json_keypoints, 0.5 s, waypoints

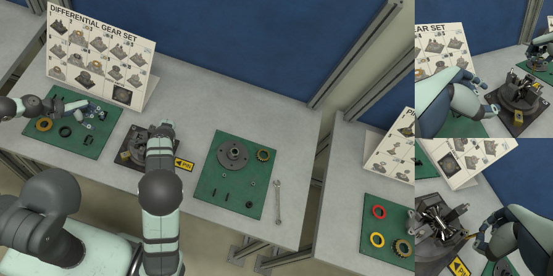R 493 -53 1021, -1 1 -100, 98 18 0, 0, tips 15 30 90, 16 44 92, 6 38 54, -8 36 48. L 456 164 1043, -13 -73 -67, -98 18 0, 22, tips 12 -15 104, 13 -63 105, 5 -37 62, -8 -34 56. Base. Camera 33 -221 2039, 45 2 -89, 31 -94 13
{"right": {"points": [494.3, -54.5, 1141.1, 483.6, -54.5, 1021.2, 503.2, -51.0, 1021.1], "thumb": [14.6, 30.2, 90.2], "index": [16.2, 44.4, 92.0], "middle": [5.7, 37.7, 54.1], "ring": [-8.3, 35.6, 47.7]}, "left": {"points": [471.7, 252.6, 1123.1, 434.9, 168.2, 1043.4, 476.6, 160.8, 1043.2], "thumb": [12.5, -15.1, 104.2], "index": [12.9, -63.5, 105.0], "middle": [5.4, -36.6, 62.4], "ring": [-8.4, -33.7, 55.7]}, "base": [0.0, 0.0, 0.000]}

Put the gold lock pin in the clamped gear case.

{"right": {"points": [494.1, -44.7, 1139.3, 483.2, -44.8, 1019.4, 503.4, -41.1, 1019.3], "thumb": [15.4, 34.7, 88.3], "index": [16.3, 40.6, 90.4], "middle": [5.7, 37.2, 54.5], "ring": [-8.3, 35.6, 47.6]}, "left": {"points": [471.5, 252.7, 1123.1, 434.7, 168.2, 1043.4, 476.3, 160.8, 1043.2], "thumb": [12.6, -14.9, 104.2], "index": [12.7, -64.3, 105.3], "middle": [5.5, -36.6, 62.8], "ring": [-8.2, -33.7, 56.3]}}
